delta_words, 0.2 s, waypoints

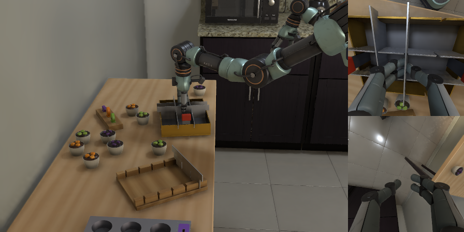R 462 597 1880, -29 96 5, -89 -25 -38, 19, tips 0 -19 146, 12 18 147, -12 17 147. L 25 695 1543, 0 100 9, 6 9 -99, 0, tips 0 6 144, 12 -7 146, -12 -7 146. Base. Camera 756, -1 43 90, 100 2 0

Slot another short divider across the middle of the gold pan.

R right 1 open 1t500500500i500499500m500500500 L down 10 tipaway 0 open 1t500473483i500524487m500524486
